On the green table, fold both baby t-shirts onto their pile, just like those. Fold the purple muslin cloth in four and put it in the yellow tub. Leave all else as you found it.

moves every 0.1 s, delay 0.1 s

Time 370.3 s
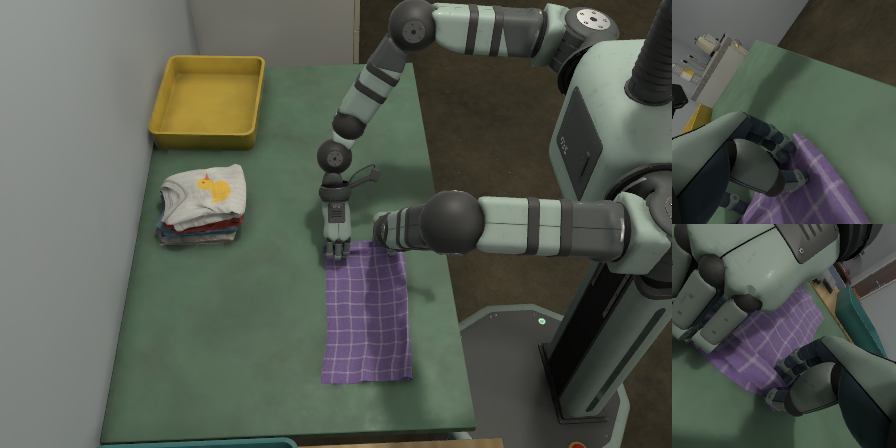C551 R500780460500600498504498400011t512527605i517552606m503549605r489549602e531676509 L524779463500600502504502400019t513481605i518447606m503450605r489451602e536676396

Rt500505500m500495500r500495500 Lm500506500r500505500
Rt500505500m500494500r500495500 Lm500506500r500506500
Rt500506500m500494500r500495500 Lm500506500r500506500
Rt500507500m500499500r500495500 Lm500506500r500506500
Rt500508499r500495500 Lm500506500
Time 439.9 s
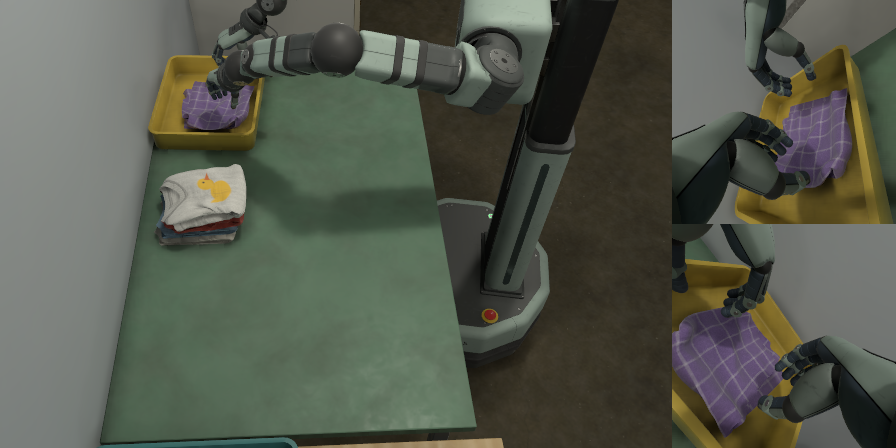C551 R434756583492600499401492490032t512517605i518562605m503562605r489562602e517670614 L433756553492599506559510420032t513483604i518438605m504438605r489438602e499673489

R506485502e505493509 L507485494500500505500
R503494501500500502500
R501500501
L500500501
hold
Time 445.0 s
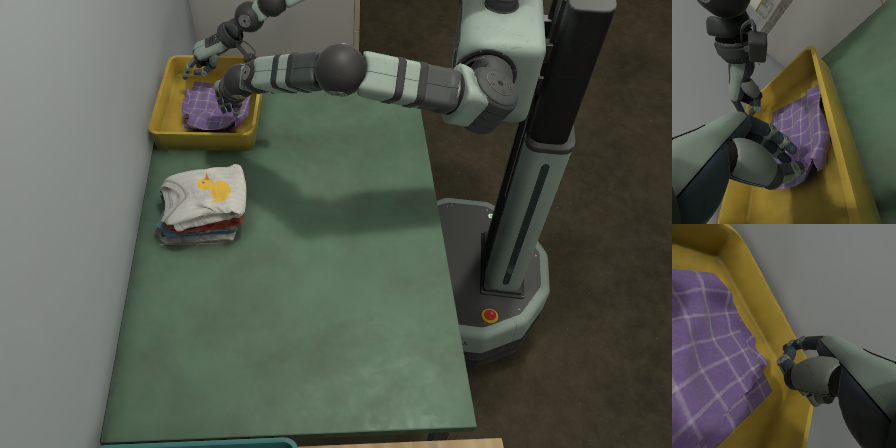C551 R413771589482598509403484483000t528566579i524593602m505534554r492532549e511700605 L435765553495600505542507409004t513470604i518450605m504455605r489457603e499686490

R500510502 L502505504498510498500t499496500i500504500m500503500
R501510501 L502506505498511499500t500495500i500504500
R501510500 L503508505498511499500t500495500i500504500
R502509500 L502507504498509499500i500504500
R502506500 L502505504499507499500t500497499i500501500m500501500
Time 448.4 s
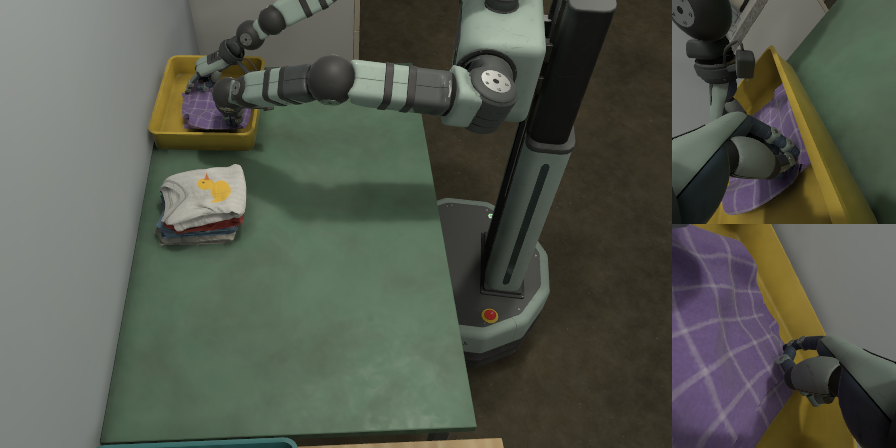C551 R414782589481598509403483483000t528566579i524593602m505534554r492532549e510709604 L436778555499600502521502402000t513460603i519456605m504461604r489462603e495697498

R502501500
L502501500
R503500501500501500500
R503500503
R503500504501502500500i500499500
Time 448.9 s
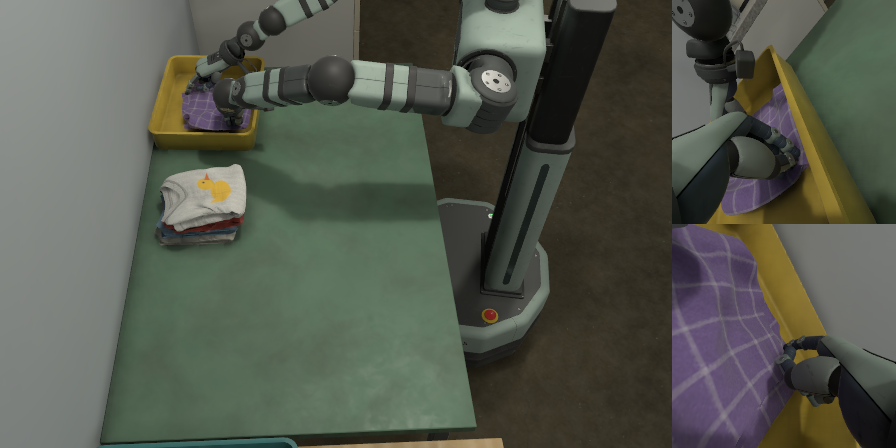C551 R414783589481598510403483483000t528566579i524593602m505534554r492532549e510709604 L436778555499600502521502402000t513460603i519456605m504461604r489462603e495698498

R502500504501503500500i500498500
R502500503500503500500
R503500503500503500500i500498501
R503499504501502500500
R503499504501502500500
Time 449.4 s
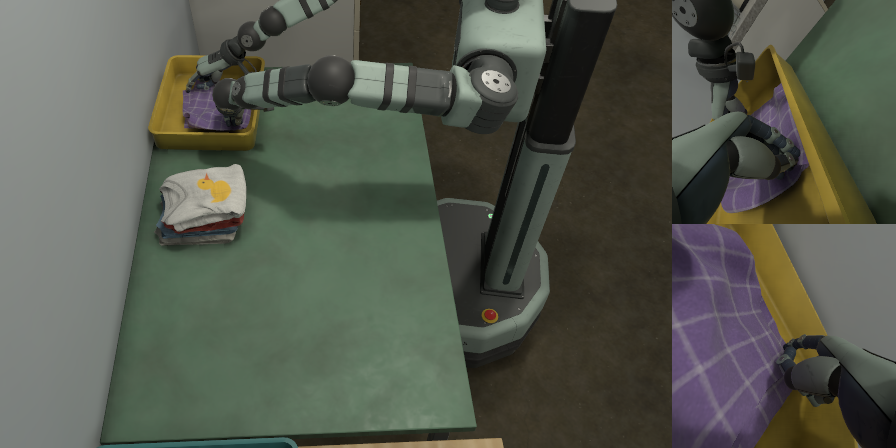C551 R414783591481598512402483488000t528566579i524593602m505534554r492532549e510708604 L436778555499600502521502402000t513460603i519456605m504461604r489462603e495698498

Ri500498501
R502500501
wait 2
L501496501
L501491500
L501486500
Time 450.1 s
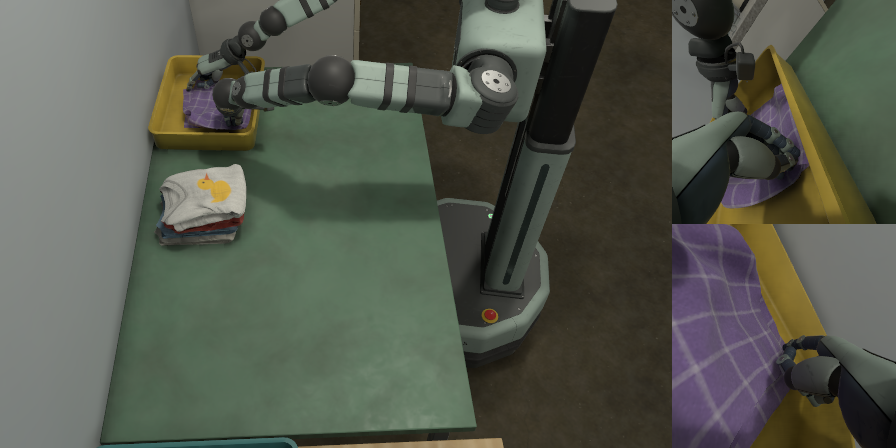C551 R414783592481597512402483489000t528566579i525592602m505534554r492532549e510708604 L436778555499600502521502402000t513460603i519456605m504461604r489462603e495697498

Ri499498500 L500484500
L495485500500498501500
L489487500501495502500
L482489499502492504500
Ri500499501 L476491499502490505500
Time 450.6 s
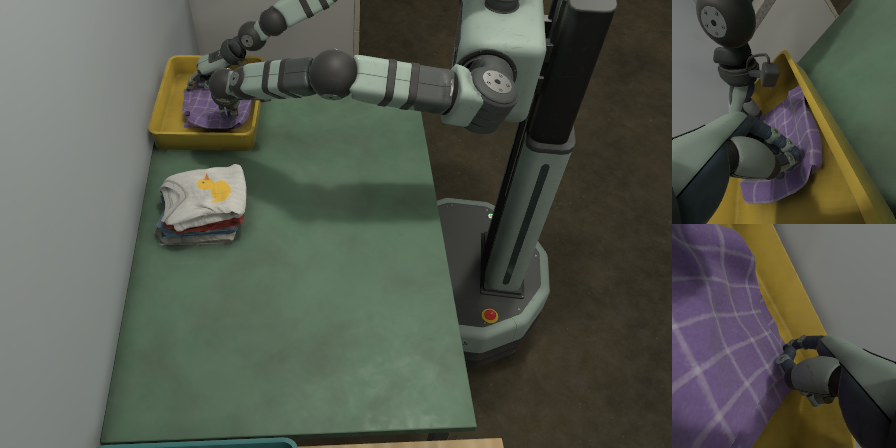C551 R414783592481597512402483489000t528566579i524592601m505534554r492532549e510708604 L433771555498600502524503403000t513460603i519456605m504461604r489462603e496694497

L474495499502489506500
L474498499502489506500m500502498r500496500
L473499498502489507500
L472500498501489507500t501494498i498505498m499500500
L475501499500490507500t500501500i499502500m499499501
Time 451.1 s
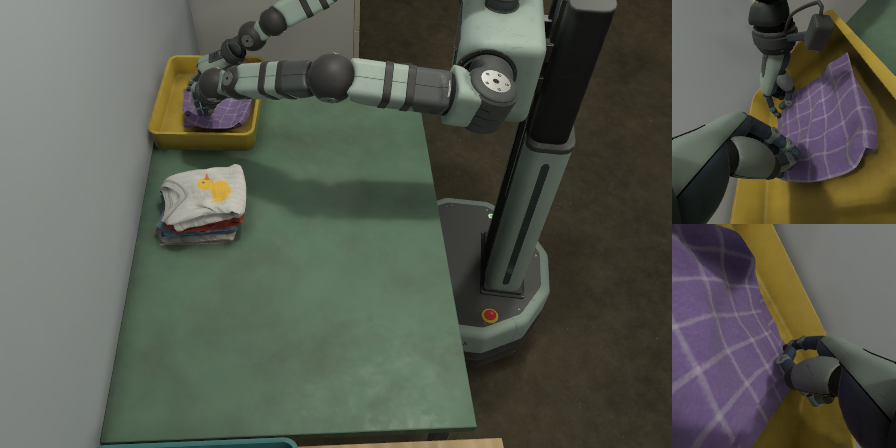C551 R414783592481597512402483489000t528566579i524592602m505534554r492532549e510708604 L419769554487599504542510410000t513460603i519456605m504461604r489459602e495698500

L479501499500491506500m499499501
L487502499500494504500t500501499i500502499
L494505499500497502500m500499500
L499507500t500499499i499502499
L501508500t500496499i499504499m500502500r500504500
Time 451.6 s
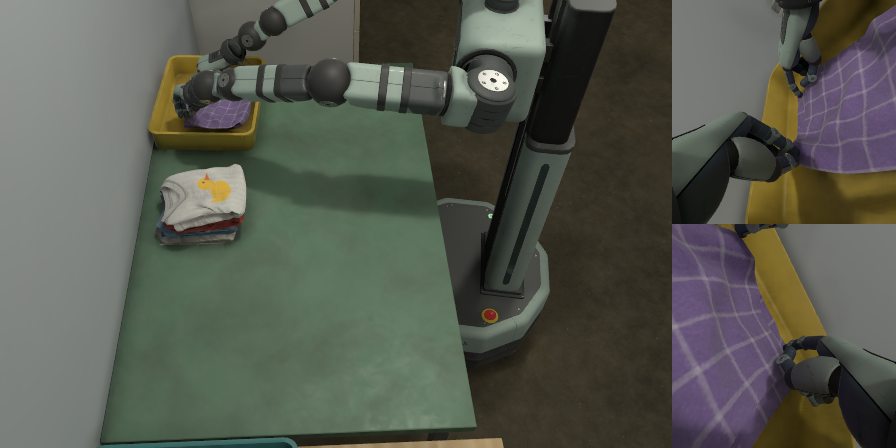C551 R414783592481597512402482489000t528566579i524592602m505534554r492532549e510708604 L408771554478598502553514416000t513462603i519455606m503461605r489458603e494707506

L502504500t501490496i499508497m500503499
Lt501486494i499510495m501504498
Lt502486494i498510495m501504498
Lt502487495
hold
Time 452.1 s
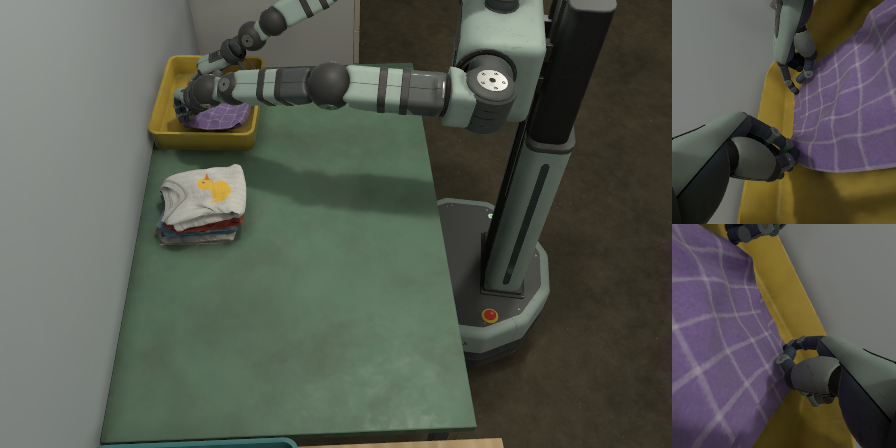C551 R414783592481597512402483489000t528566579i524592602m505534554r492532549e510708604 L408773554478597502552514416000t513459602i518455605m504461605r489462603e494708506

hold
Li500511496
hold
Ri501499501
hold
hold
hold
Ri500498500
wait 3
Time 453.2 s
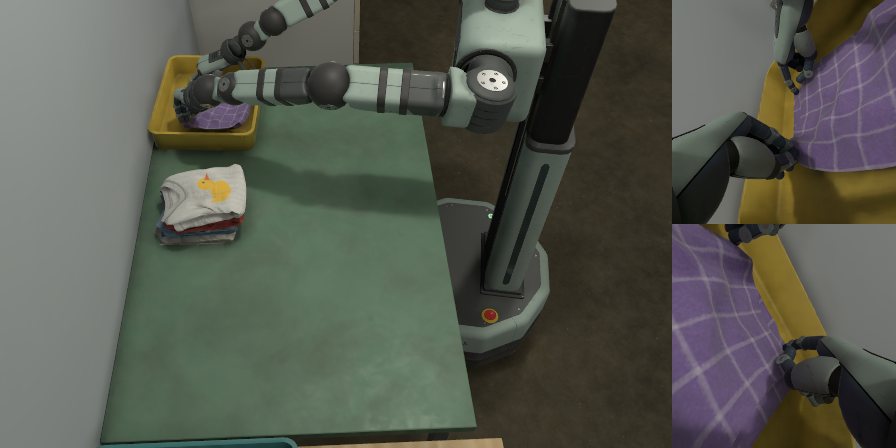C551 R414783592481597512402483489000t528566579i525593602m505534554r492532549e510708604 L408773554478598502552514416000t513459603i518454606m503461605r489462603e494708506

L503499500
hold
hold
Ri499497501
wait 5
L503502500
L503504499
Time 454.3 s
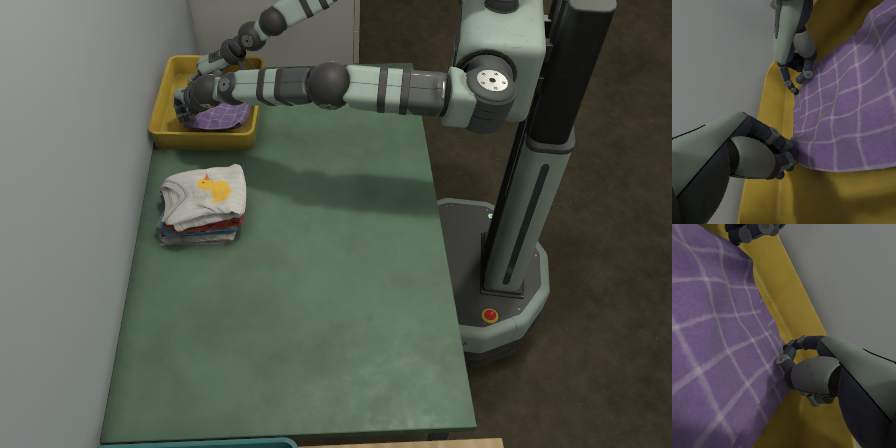C551 R414783592481597512402483489000t528566579i524592602m505534554r492532549e510708604 L408773554478598502552514416000t513459603i518454606m503461605r489462603e494707506

Ri500498501 L503507499
L503508500
L503508500
L503507500
Ri501498501 L503506500
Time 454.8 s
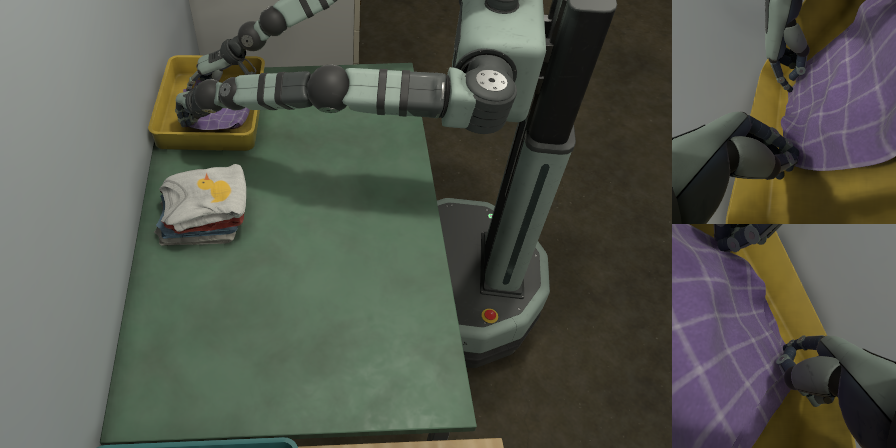C551 R414783592481597512402483489000t528566579i524592602m505534554r492532549e510708604 L409777553478597502552514416000t513459603i518454606m503461605r489462603e494710506

L503504500
L502502500
L502502500
R502500501500501500500
R503500501501502500500
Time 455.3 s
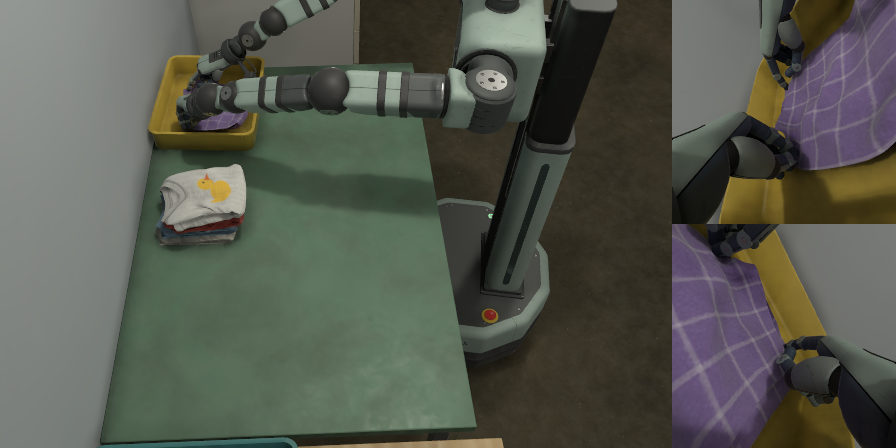C551 R414783592481597512402483489000t528566579i525592602m505534554r492532549e510708604 L409778553478597502552514416000t513459603i518455606m503462605r489462603e494711506

R503500502501503499500
R503500503501504499500i499497500
R504500504501506500500
R504500504502506500500
R504500504502506500500i499498501
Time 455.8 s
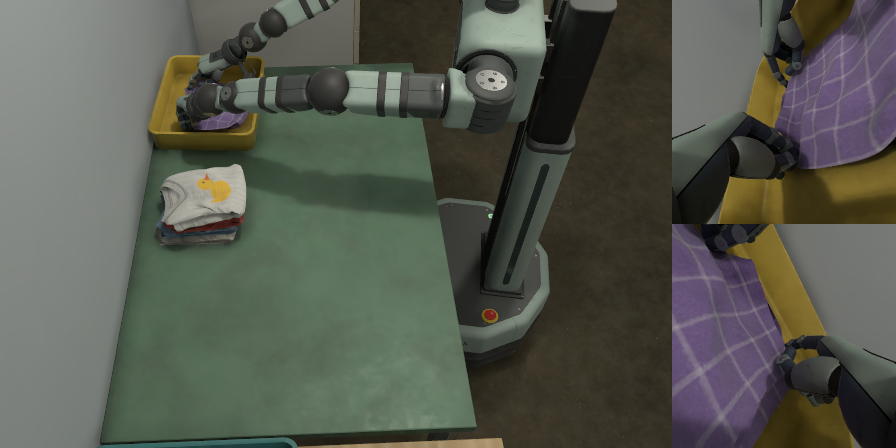C551 R415783593482597515402482496000t528566579i525591602m505534554r492532549e510708602 L409778553478597502552514416000t513459603i518455606m503462605r489462603e494712506

R504500503501505500500 L503501500
R503500503501504499500i499499501
R502500503501503499500
Ri498499501
hold
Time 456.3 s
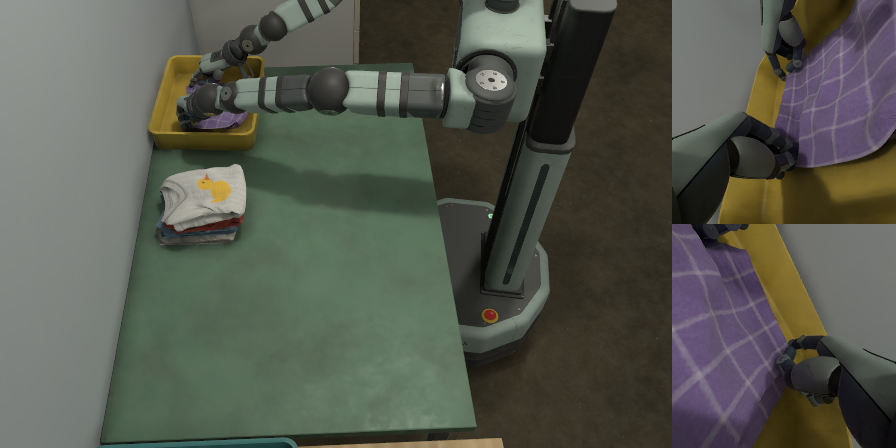C551 R416783594484597518402483503000t528566579i525592602m505534554r492532549e510709600 L409779553478597502552514416000t513459603i518455606m503461605r489462603e494712506

R502500501
hold
R502499501
R502496501 L503499500
R502492500499500500500 L503497500
R502485499499499500500i500498500 L502494500
